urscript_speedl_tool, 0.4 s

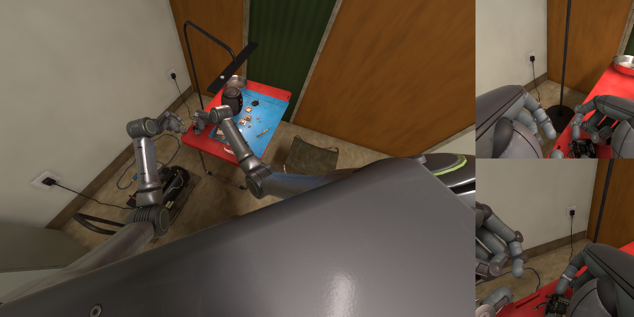R -231 650 581, -53 84 -15, -29 -1 96, 18, tips 21 31 128, 20 79 130, 8 54 75, -12 51 67, -26 50 61. L -266 604 553, 52 82 24, 42 0 -91, 7, tips 21 -38 128, 21 -74 130, 7 -52 88, -12 -48 79, -26 -46 71. Camera 654, 0 85 52, 100 0 0

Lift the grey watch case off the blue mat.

speedl(in_tool([0.003, 0.000, -0.008, 0.00, 0.00, 0.00]), a=5) # right
rq_move(248) # right
set_thumb([0.001, -0.003, 0.000]) # right
set_index([0.000, 0.004, 0.000]) # right
set_middle([0.000, 0.000, -0.003]) # right
set_ring([0.000, 0.000, 0.000]) # right
set_little([0.000, 0.000, 0.000]) # right
speedl(in_tool([0.000, -0.002, 0.029, 0.00, 0.00, 0.00]), a=5) # left
rq_move(239) # left
set_thumb([0.000, 0.000, 0.000]) # left
set_index([0.000, 0.000, 0.000]) # left
set_middle([0.000, 0.000, 0.000]) # left
set_ring([0.000, 0.000, 0.000]) # left
set_little([0.000, 0.000, 0.000]) # left
